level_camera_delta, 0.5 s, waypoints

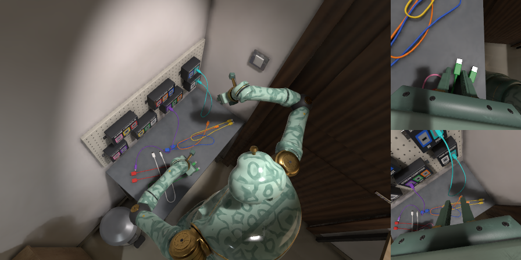R 238 949 676, -24 87 44, 87 0 49, 23. L 117 1288 428, 38 86 33, 66 0 -76, 24. Base. Camera 2103, 10 89 45, 99 -11 0

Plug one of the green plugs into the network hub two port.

R500501499500499500500 L502502502500500500476 B500500500
